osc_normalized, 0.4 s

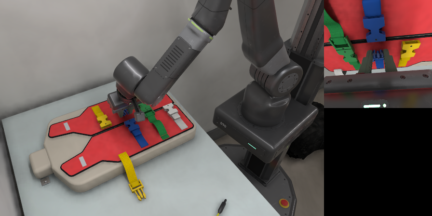R 462 -261 85, -7 -37 -93, 98 -19 0, 23. Camera 799 310 746, -47 -54 -70, -76 65 1

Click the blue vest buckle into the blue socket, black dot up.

[0.002, 0.009, -0.057, -0.004, -0.008, 0.000, 0.09]
